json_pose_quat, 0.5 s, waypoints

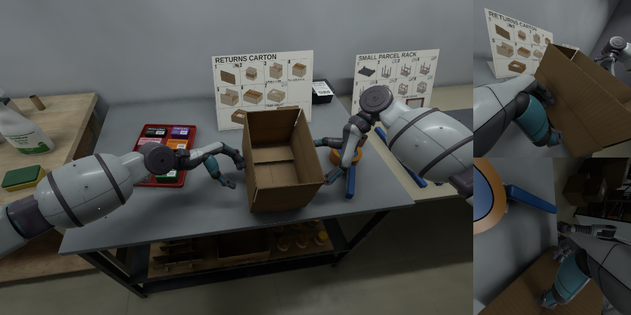R 636 -316 170, 26 81 -53, -87 -4 -49, 87, tips 25 6 154, 30 113 154, 8 113 154. L 628 -67 160, -35 -67 -65, -88 47 0, 62, tips 21 -16 153, 31 -97 154, 6 -100 155. Base. Head -8 49. Camera 176 -10 754, 66 -9 -75, -13 -99 0
{"right": {"position": [0.636, -0.316, 0.170], "rotation": [0.461, -0.704, 0.519, 0.152], "gripper": 0.087, "thumb": [0.025, 0.006, 0.154], "index": [0.030, 0.113, 0.154], "middle": [0.008, 0.113, 0.154]}, "left": {"position": [0.628, -0.067, 0.160], "rotation": [0.358, 0.469, -0.778, 0.216], "gripper": 0.062, "thumb": [0.021, -0.016, 0.153], "index": [0.031, -0.097, 0.154], "middle": [0.006, -0.100, 0.155]}, "base": [0.000, 0.000, 0.000], "head": [-0.131, 0.847]}

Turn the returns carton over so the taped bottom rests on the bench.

{"right": {"position": [0.636, -0.307, 0.151], "rotation": [0.408, -0.694, 0.563, 0.187], "gripper": 0.089, "thumb": [0.021, 0.003, 0.154], "index": [0.030, 0.112, 0.155], "middle": [0.006, 0.113, 0.155]}, "left": {"position": [0.624, -0.074, 0.143], "rotation": [0.360, 0.461, -0.782, 0.215], "gripper": 0.067, "index": [0.034, -0.110, 0.156], "middle": [0.006, -0.101, 0.155]}}
